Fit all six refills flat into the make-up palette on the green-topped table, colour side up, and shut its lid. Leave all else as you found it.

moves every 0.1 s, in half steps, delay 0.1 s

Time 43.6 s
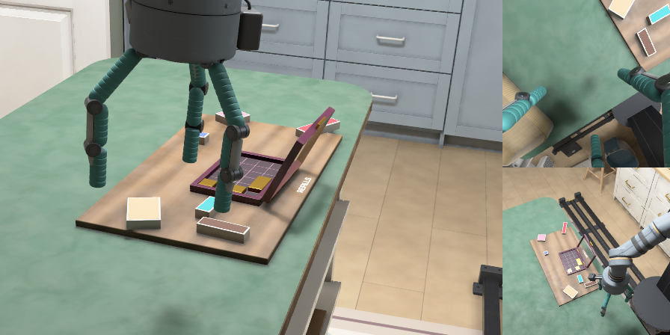C524 R484585427493600494519507598128e533477411

hold
R502504507499496502500
R506508519497488501487
R513518539492474503500
R518528560489460507476
R525536580488448510500
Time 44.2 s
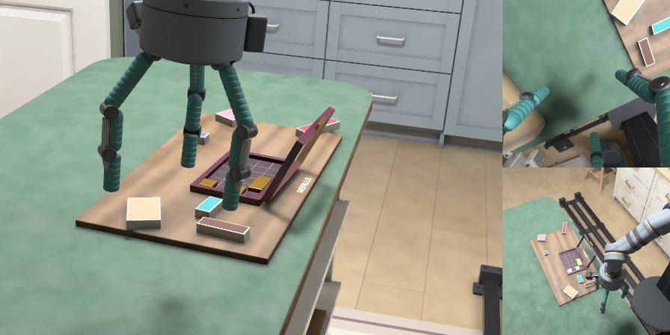C524 R487588435492599488500512599113e533479420

R529542592484438515478
R529544592485438518500
R527542585487444518500
R523536569489452517500
R517530551492462516500
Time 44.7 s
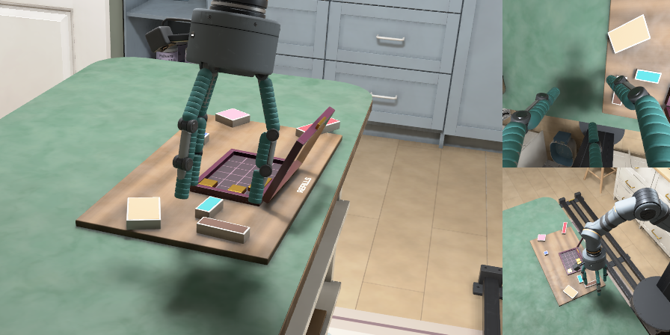C524 R494600458488594469446520582091e533490450

R511526534495476513500
R504522517497488507500
R502514505
hold
hold
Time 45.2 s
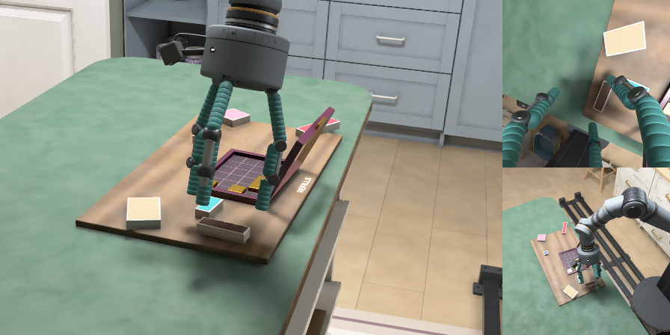C524 R495604463487593465435519574091e533495457

R500500500
hold
R499508502
R499518502
R499524502
R499528502
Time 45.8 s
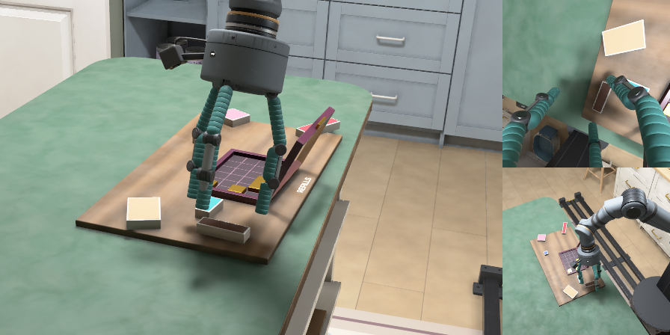C524 R495607463487593465436519574091e532497458

R498526499
R499520497
R499512497
R499508497
hold
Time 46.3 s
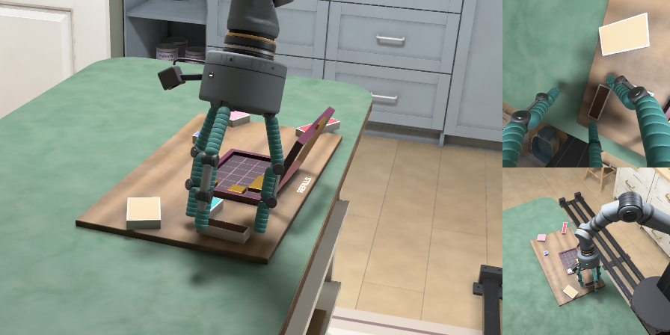C524 R495612463487593465436519574091e531500459

hold
R500500500500500500483
hold
hold
hold
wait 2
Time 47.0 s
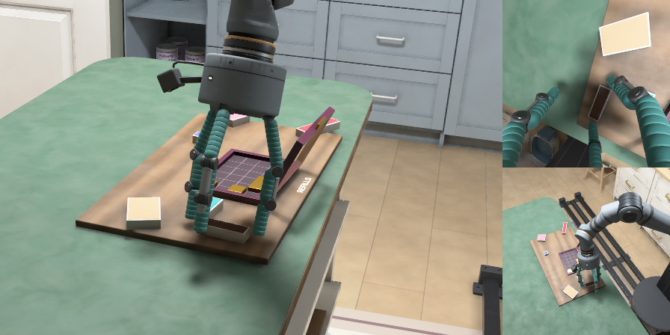C524 R495613463487593465436519574088e531500459

hold
hold
hold
hold
R501488503500500500497
R502474507501504498500
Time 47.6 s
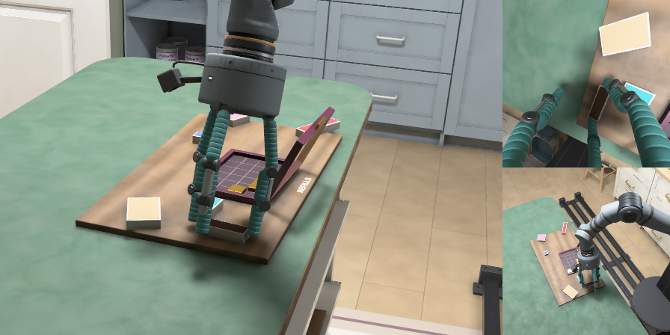C524 R495613463487593465436519574077e531500459

R503460514503518497500
R500454522507534494500
R496462544507552492500
R493478564507564492500
R490492577507568494500
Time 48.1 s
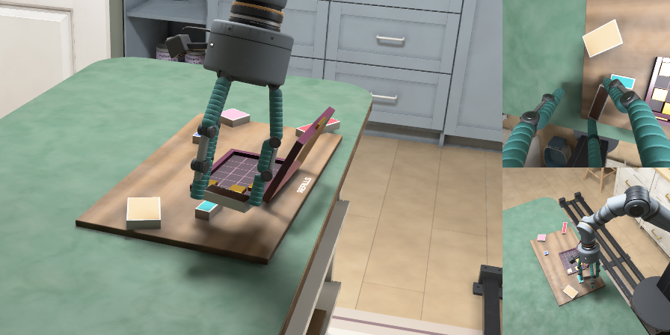C524 R495603471482595475464517592077e536492456

R489502579506570496500
R491508580506570500500
R491508580505570504500
R489508579504568506500
R491510576503566508500
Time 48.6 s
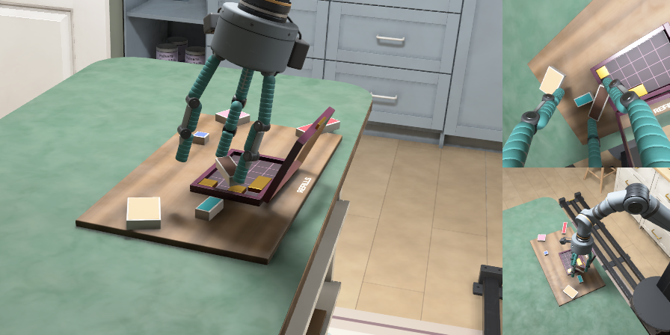C524 R492604493472596494529514595077e538495460

R491512567503560510500
R493510557500550511500
R496510545501540509500
R497512537502532507500
R496512522500520504500
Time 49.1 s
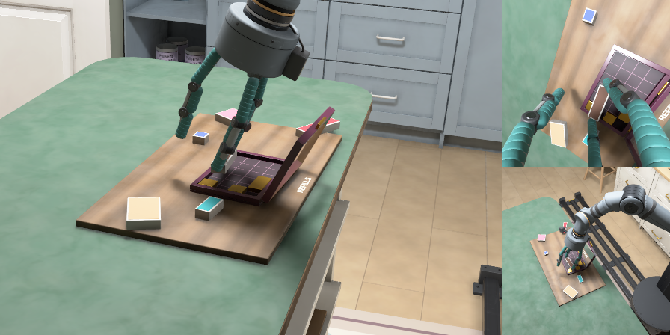C524 R490607509466593510569518570077e539500464

R498512512501510503500
R500508506
hold
hold
hold
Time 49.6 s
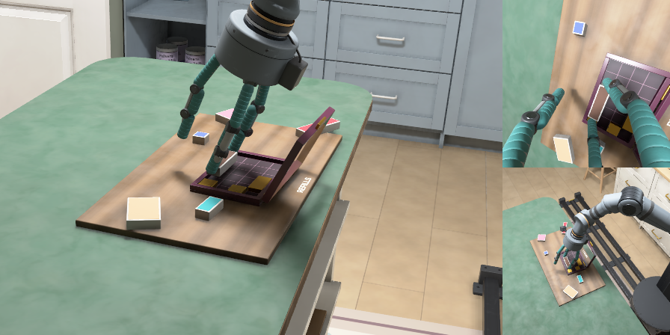C524 R490609511465593513574519565077e539501464

hold
R500504500
R497506501497500501500
R497506501
R499504502500500500500
R501506498
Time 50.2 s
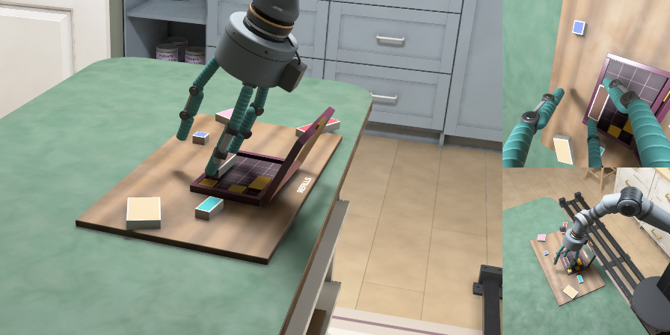C524 R489610512465593512574520565077e539502465

R501508498
R500508500
R497506501
hold
R500502500
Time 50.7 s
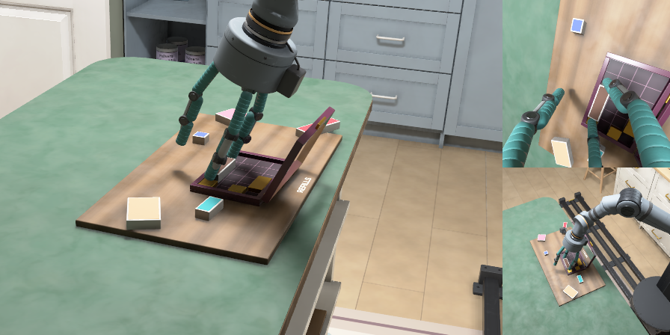C524 R489612512465593512574519565077e538504465

hold
hold
hold
R500500500500500500506
hold
hold
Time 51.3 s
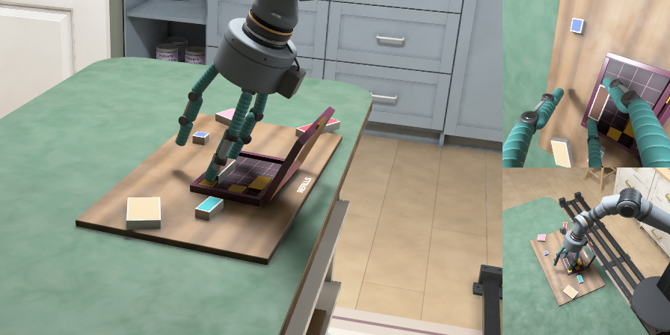C524 R489612512465593512574519565083e538504465

hold
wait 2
R500488500
R503472503502498501511
R513458516510484497500
R528448534519468494522
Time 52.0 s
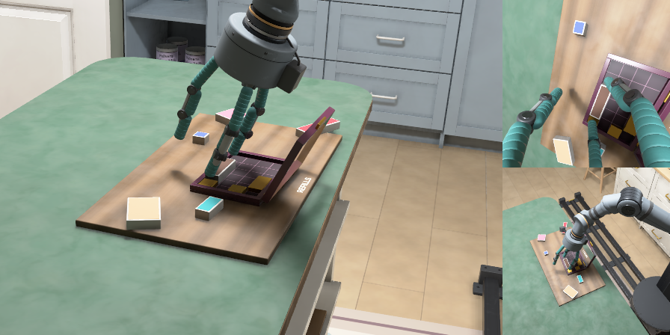C524 R490608512465593513572518567085e540500464

R545442556529452492500
R557444569536442490521
R564452578539438487500
R569464584540436485500e546496520
R570484586541436483500
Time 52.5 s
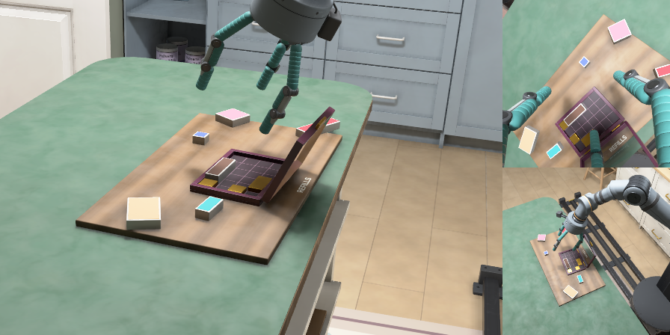C524 R504593530463590524530487595116e551494468

R571504589541438481500
R568524586542440480500
R562538579540442479500
R554542567538450480500
R546542558532458482500
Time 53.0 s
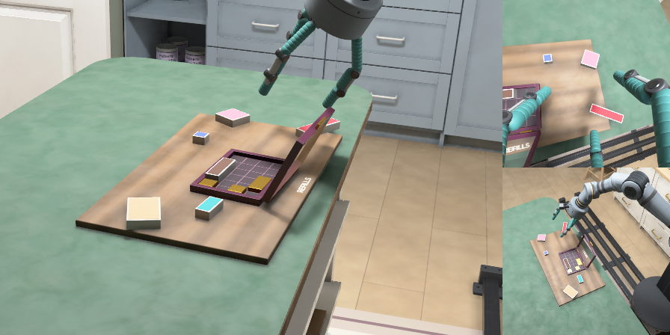C524 R522598553462585535470452582116e561505478

R535536543527466485500
R526532533522474487500
R511524521514484492500
R502518511505494498500
R498510506503498499500
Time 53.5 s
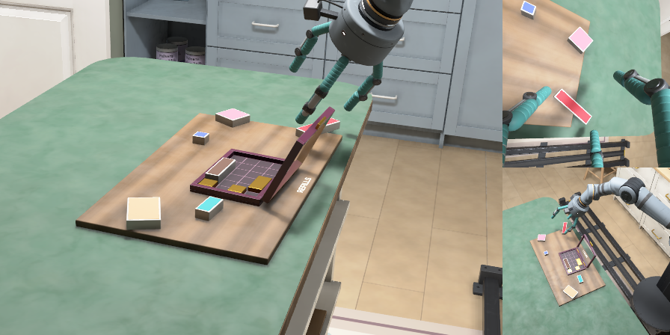C524 R529607563461582542445443561116e565516482

hold
hold
hold
R500506500
R499512502
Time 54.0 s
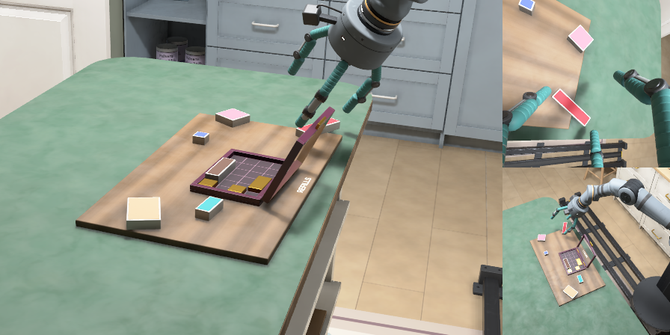C524 R529608563461582542445443560116e565516482

R497514503
R497514503
R499514504
R499510504
hold
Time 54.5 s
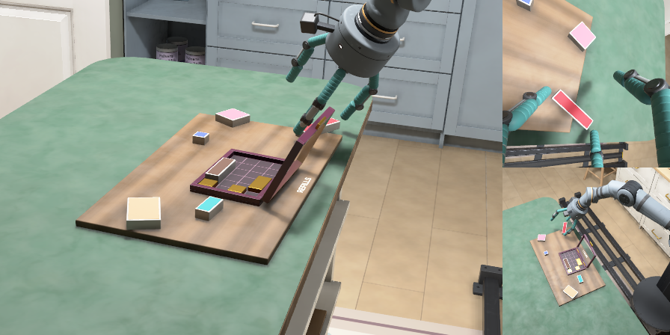C524 R529611564461582542445443560116e564520483

R498502499
R500502500500502500483
hold
hold
hold
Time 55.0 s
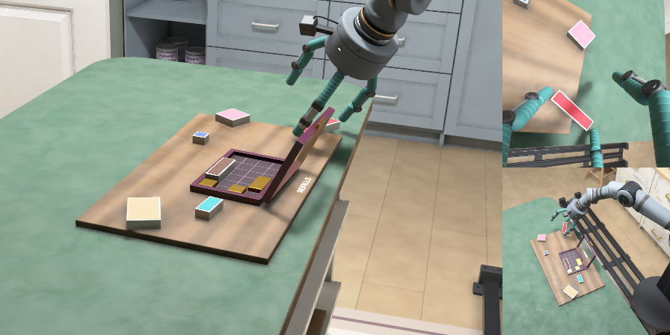C524 R528612564462582543445443561105e564520483

hold
hold
hold
R500500500500500500507
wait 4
R501488496
R501474487500498500500
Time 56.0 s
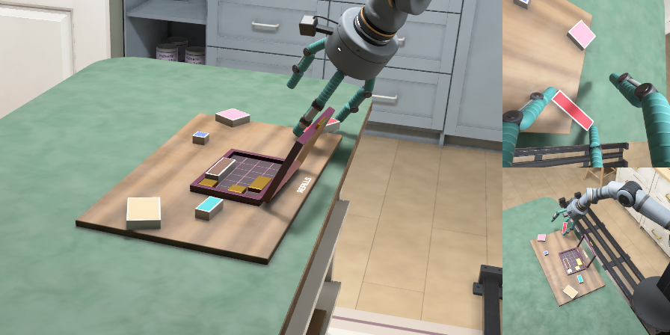C524 R528611564462582543445443561102e564519483

R488468463500492500500
R468470439498486499500
R450478419499482497500
R438488404497478497500
R432496397497474497500
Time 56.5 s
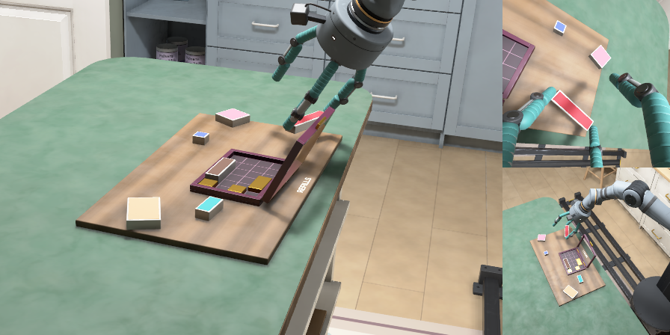C524 R519604546457582537437443553102e560510471

R430498396499474497500
R431498399500474500500
R433498400498476499500
R440498411500478500500
R446500422500480500500
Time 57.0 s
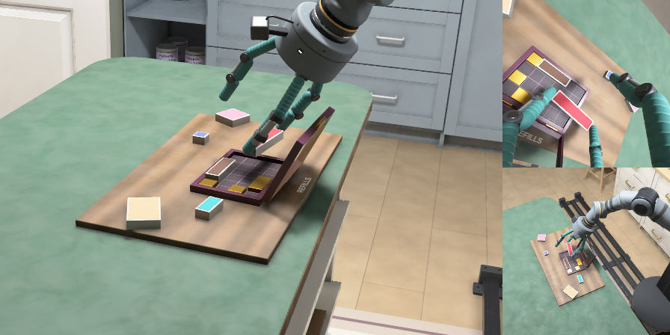C524 R501603519450582527426443536102e553506455

R458504437499484502500
R467506451499488502500
R480512469500492500500
R489514485
hold
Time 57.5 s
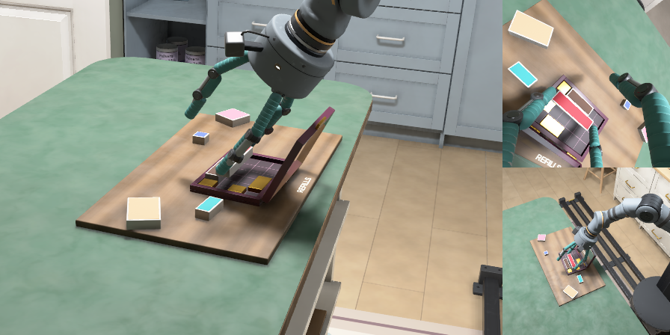C524 R493606507447582522423443529102e550507449

hold
hold
R501500498
hold
R500500500
hold
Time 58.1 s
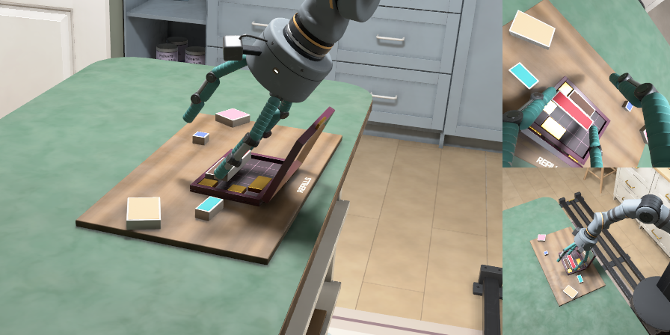C524 R493606507447582522423443529102e550508449

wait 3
R497504501
R497506501
R500506500
R500506500
R500506500
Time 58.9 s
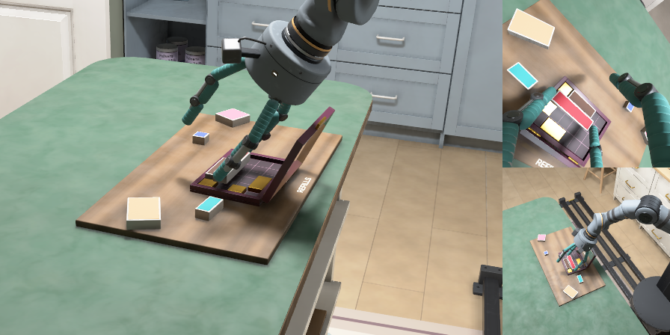C524 R493607507447582522423443529102e550509450

R500506500
R500506500
R500508500
R500508500
R500508500
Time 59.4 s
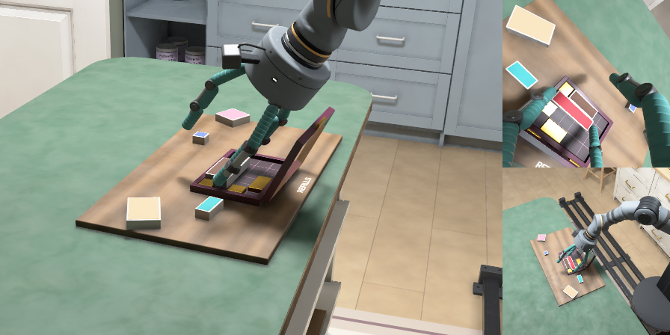C524 R492609507447582522423443529102e550510450

R500508500
R500506500
hold
R500502500
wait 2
R500502500500500500510
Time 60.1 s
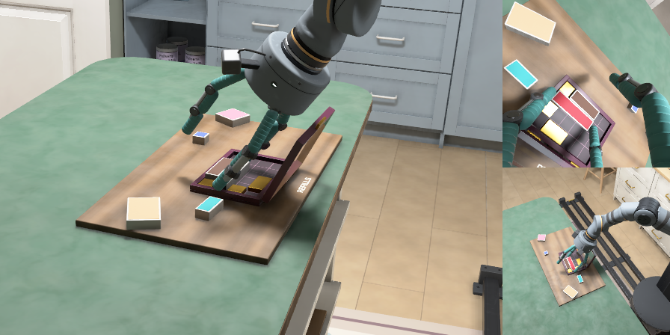C524 R492611507447582521423443529102e549511450

R500500500500500500506
hold
hold
R500500500
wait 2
R500492500
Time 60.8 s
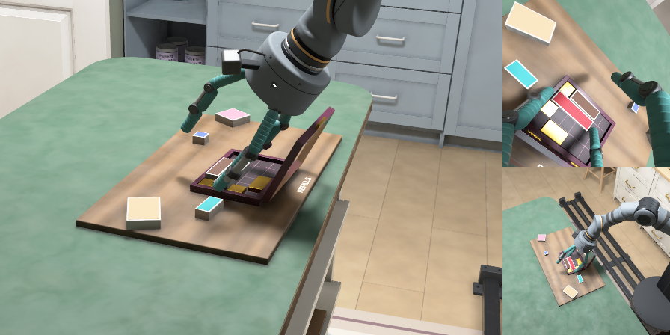C524 R493611507447582521423443529108e549512450

R499484502
R497476514499498497500
R491474529498498495483e490484522
R486480548497498492500
R483490562495496490466
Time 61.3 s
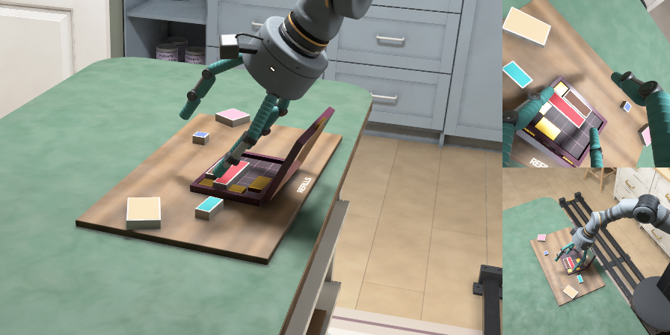C524 R491606511449584520421445529108e547508455

R483498573495496490500
R482506575495496490460
R482506570495496490460
R481506566497496490460
R482506557497498492460
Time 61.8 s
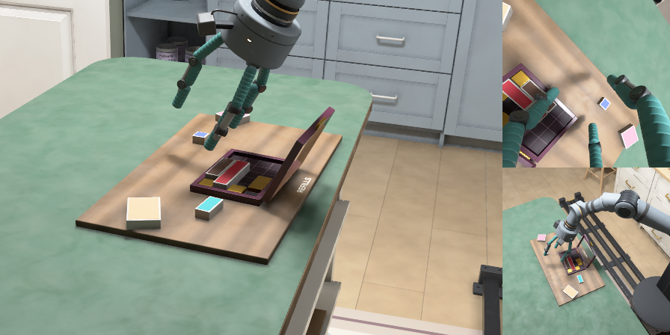C524 R486606531459590514414457528085e541514475

R486508548498498495460
R489508541500498496500
R489508530499498497500
R491508518
R496508511500500500500
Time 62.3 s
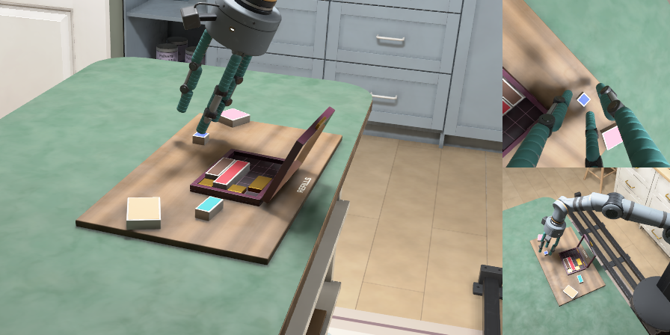C524 R484608542464593511411463528041e541525486

hold
hold
hold
hold
R498506499
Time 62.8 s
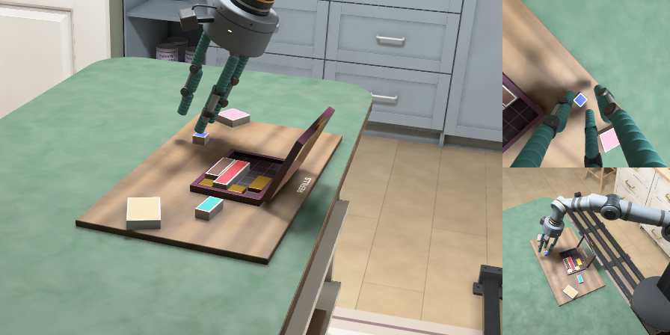C524 R483609543464593511412463528040e541527487

R498514499
R498516499
R499516502
R499512502
R499510502
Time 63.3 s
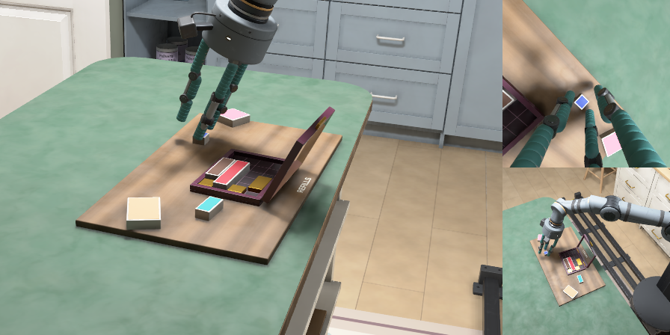C524 R483612543464593511411463528040e541530487

hold
R497504501
hold
R500500500500500500483
hold
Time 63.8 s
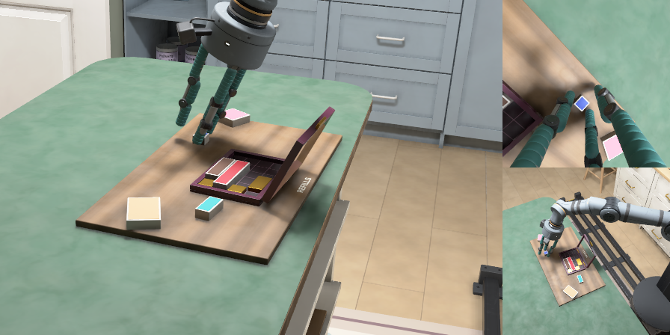C524 R482614543464593511411463528040e541531488

hold
hold
hold
hold
hold
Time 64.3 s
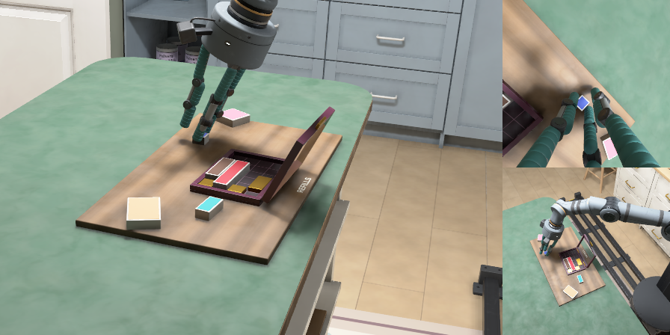C524 R483614543464593511411463528026e541531488

hold
R503486497
R507472492
R517464468
R529464440500502500500
R537468414
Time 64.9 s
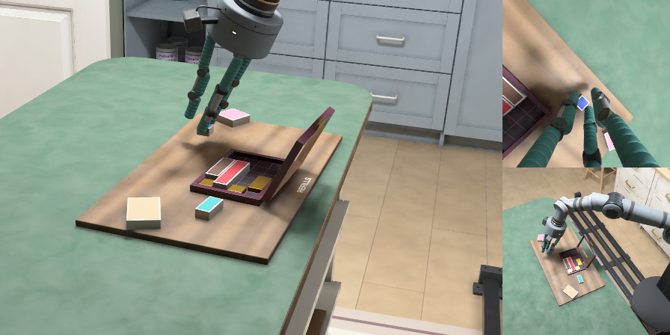C524 R486607537463592512412462528026e541517480

R544476395501504498500
R547486387
R548494386499502497500
R542504396497504497500e517462417
R537514407e516476431
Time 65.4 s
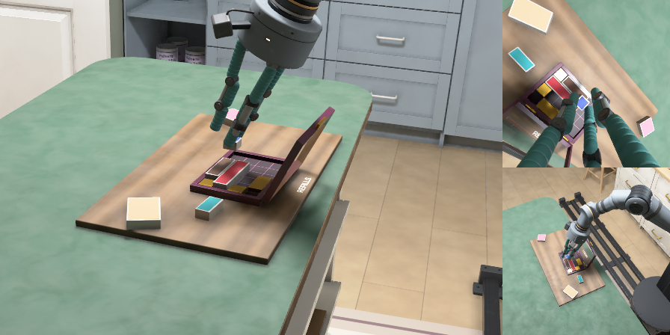C524 R498603508463592514413461531026e546499455

R530522426500502496500
R522528447
R512526468
R506522483
R502512494
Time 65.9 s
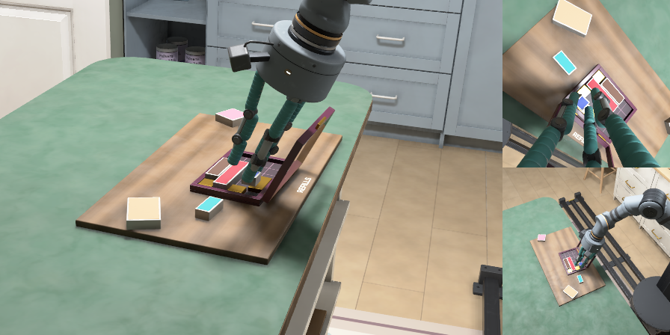C524 R503609494465592514413462532026e548498447

R503504499
hold
R500500500
hold
hold
hold
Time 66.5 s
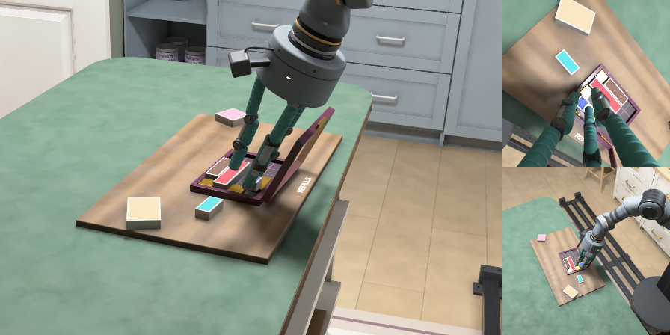C524 R504609494465593514413462532026e548498447

hold
R500504500
R500506500
R500506500501502498500
R500506500
R498506499
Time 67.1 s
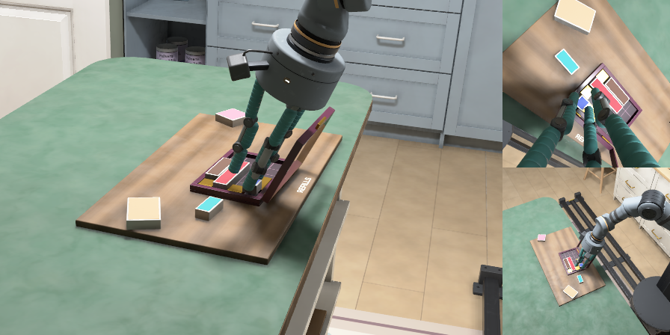C524 R504611494466593514413463532026e547499447

R500508500
R500508500
R500508500
hold
R500502500
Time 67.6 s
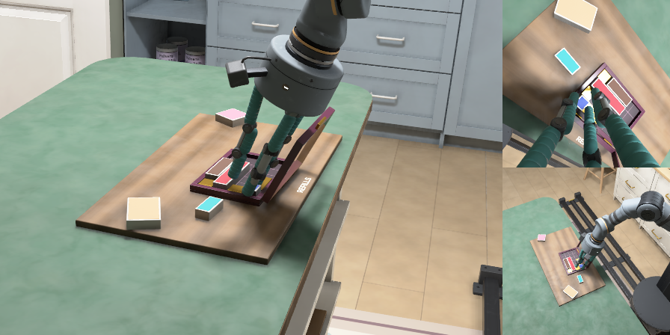C524 R504612494466593515413463532026e547501448

hold
hold
R500502500500500500506
hold
hold
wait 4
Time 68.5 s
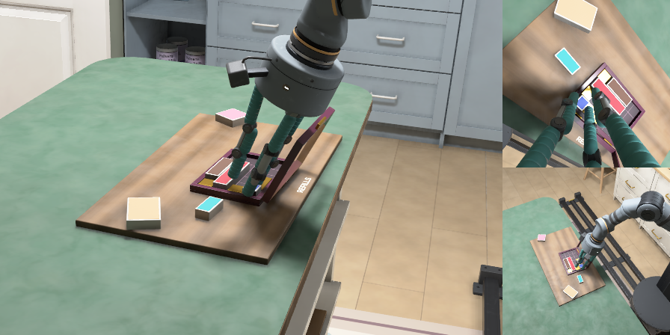C524 R504613494466593515413463532032e547501448

hold
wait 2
R500492500
R497480497
R484468485502500505500
R472464472503502510533
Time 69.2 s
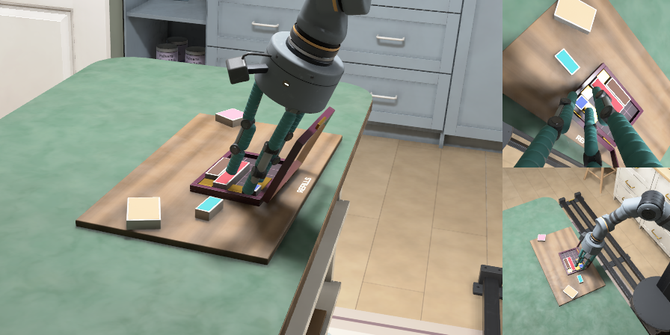C524 R503610494465593515413462532032e547498445

R462476460504504512500
R455492455503504514500
R458504458504504512500
R468510471503504510500
R479512483
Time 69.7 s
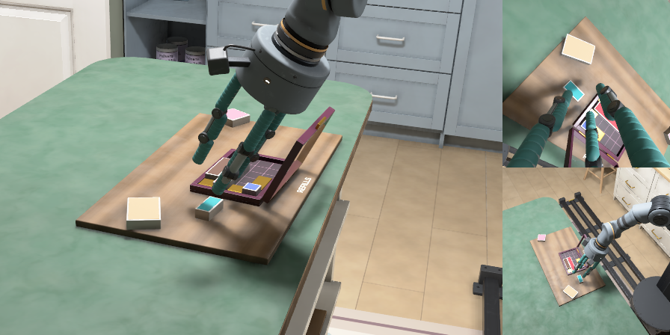C524 R492606483456588519419452534057e547500433

R489512496501500503500
R494508498
hold
hold
hold
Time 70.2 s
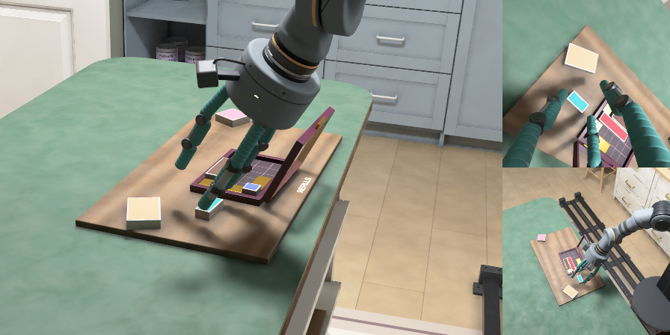C524 R490608482454587520420450534065e547502433

R497506501
R497512501
R496516500
R496516500
R497512501
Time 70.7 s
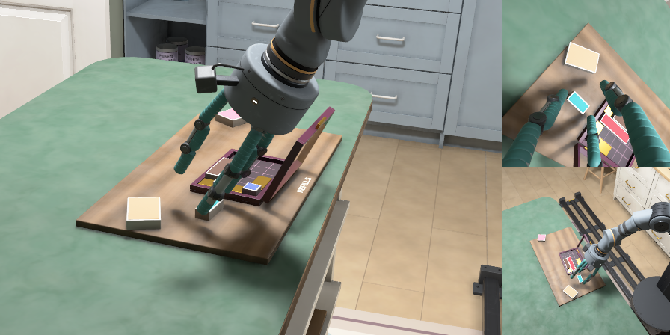C524 R490611482454587520420450534065e546505433

R497508501
R499506502
hold
R500502500
hold
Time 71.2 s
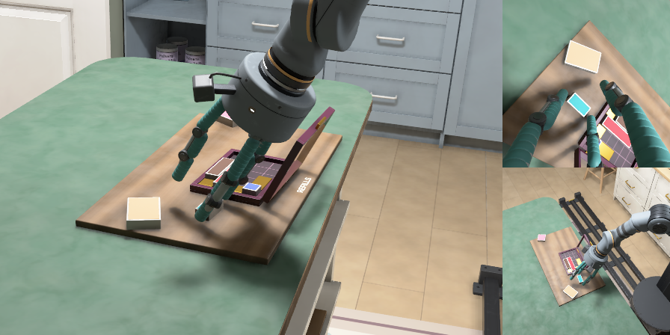C524 R489613482454587520420450534065e546506434

hold
R500500500500500500483
hold
hold
hold
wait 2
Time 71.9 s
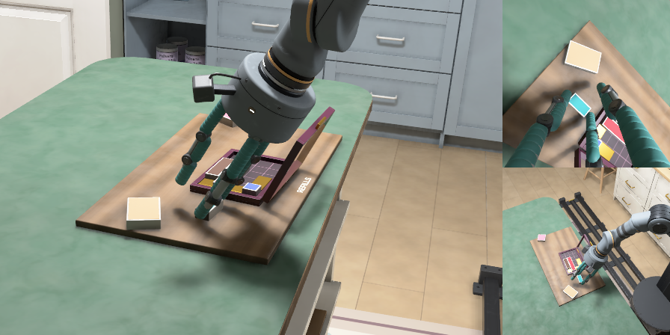C524 R489613482454587520420450534051e546506434

hold
hold
R503490499500500500507
R506478500
R514462509
R520452525
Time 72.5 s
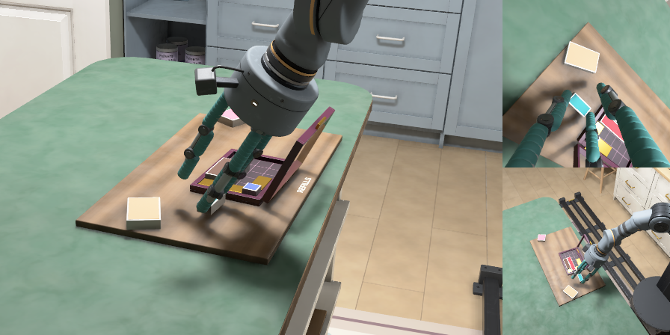C524 R491608483454586520420450534051e547502433

R527458547498496499500
R532472568
R532492574500496500500
R527508564
R520518548
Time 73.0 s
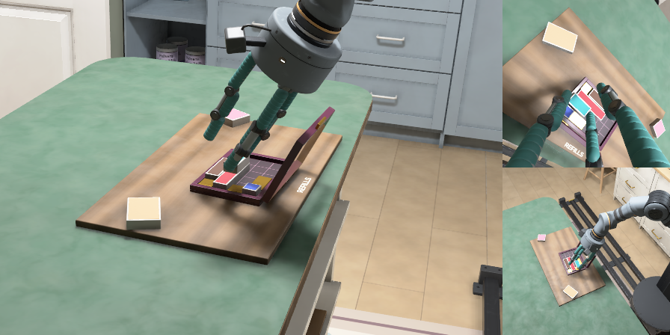C524 R499603499454587518419450532051e551499445

R514520535
R507520520502498501500
R503516508
R501508503
hold
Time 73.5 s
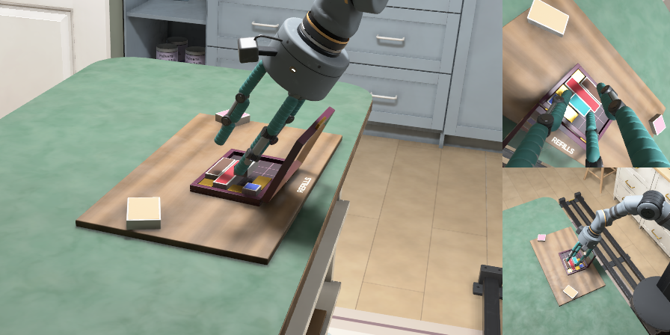C524 R501607504453586518419450530051e552504449

hold
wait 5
R500502500
R500504500501500498500
R500504500
R500506500
